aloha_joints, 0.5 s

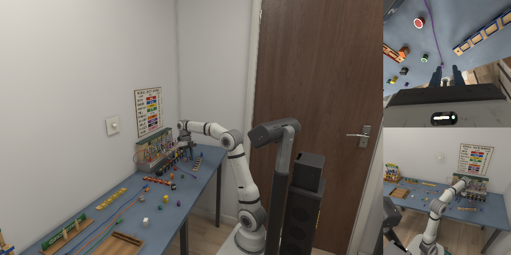R joints 9 16 79 4 106 2, 498 -53 91, -34 12 -93, -20 -98 -6, 26. Torso joints 148. Base. Camera -205 836 622, 59 -76 -27, -79 -61 -1
[0.156, 0.282, 1.372, 0.071, 1.851, 0.042, 0.24, 0.148, 0.000, 0.000, 0.000]

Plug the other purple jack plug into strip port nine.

[0.109, 0.277, 1.497, 0.100, 1.963, 0.176, 0.24, 0.148, 0.000, 0.000, 0.000]
